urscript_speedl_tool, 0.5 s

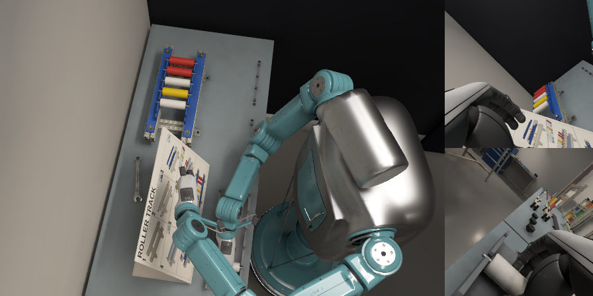R 77 1557 299, -2 99 -14, -13 -14 -98, 38, tips 15 21 124, 21 74 125, 4 74 125. L -44 1298 476, -7 91 41, 13 42 -90, 39, tips 15 -20 124, 21 -74 125, 4 -74 125. Base. Camera 2365, 4 91 42, 100 -4 0

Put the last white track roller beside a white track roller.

speedl(in_tool([0.000, 0.000, 0.001, 0.00, 0.00, 0.00]), a=5) # right
rq_move(221) # right
set_thumb([0.000, 0.015, 0.001]) # right
set_index([0.000, -0.015, 0.002]) # right
set_middle([0.000, -0.017, 0.000]) # right
speedl(in_tool([0.000, 0.000, 0.000, 0.00, 0.00, 0.00]), a=5) # left
rq_move(151) # left
set_thumb([0.000, 0.000, 0.000]) # left
set_index([0.000, 0.000, 0.000]) # left
set_middle([0.000, 0.000, 0.000]) # left
set_base([0.000, 0.000, 0.000])
